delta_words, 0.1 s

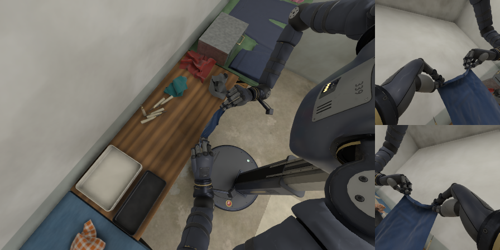R 191 601 330, -86 34 -38, -31 -94 -14, 0, tips 15 42 125, 23 50 125, 8 51 126, -10 43 56, -22 41 51. L 100 600 183, -6 34 94, 2 94 -34, 0, tips 14 -41 125, 26 -46 124, 9 -51 127, -10 -43 56, -22 -42 51. Base. Camera 876, 6 92 38, 100 -7 0

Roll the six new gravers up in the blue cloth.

R down 1t502524490i497489496m497488493r500500500l500500500 L down 2t503476490i495509496m496513493r500500500l500500500 B500500500
